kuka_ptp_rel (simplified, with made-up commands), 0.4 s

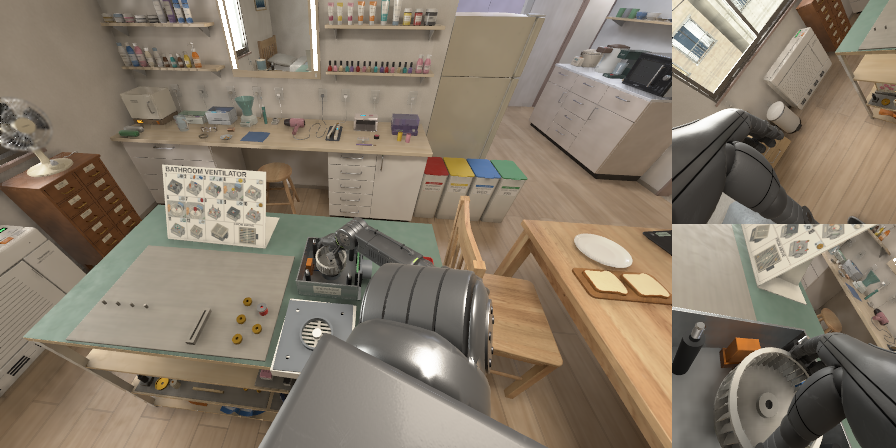R joints -22 42 25 89 42 -48 6, 369 -565 99, -1 0 -100, 92 -40 -1, 81, tips 13 -17 100, 18 93 102, 4 94 103, -11 91 102, -24 86 87. L joints -57 73 75 129 79 -75 23, 384 414 421, 0 0 -100, -100 0 0, 81, tips 13 10 103, 18 -89 104, 3 -90 105, -11 -90 102, -24 -88 86. Torso joints 880. Base. Head -62 42. Camera 90 -74 757, 34 -66 -67, -89 -46 0

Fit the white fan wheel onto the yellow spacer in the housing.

R: PTP_REL {A1 0.83, A2 -0.46, A3 -1.03, A4 -1.71, A5 -0.19, A6 1.32, A7 -0.70}
